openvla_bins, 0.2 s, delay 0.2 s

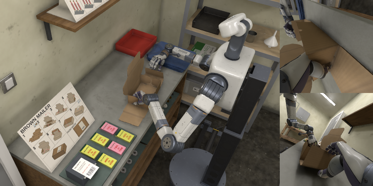R 120 -171 2004, -37 93 -2, -42 -19 -88, 75, tips 15 3 125, 22 95 125, 4 90 125, -12 91 122, -27 91 109. L -34 65 1841, -77 33 55, -37 47 -80, 0, tips 17 -41 122, 20 -55 124, 4 -52 124, -12 -51 121, -28 -53 109. Base. Camera 1346, 5 -72 -69

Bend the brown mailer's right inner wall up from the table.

118 137 115 133 100 140 194 128 129 128 127 124 129 128 128 128 128 128 128 128 128 128 128 128 128 128 128 128 0 128 128 128 128 128 128 128 128 128 128 128 128 128 128 128 128 128 128
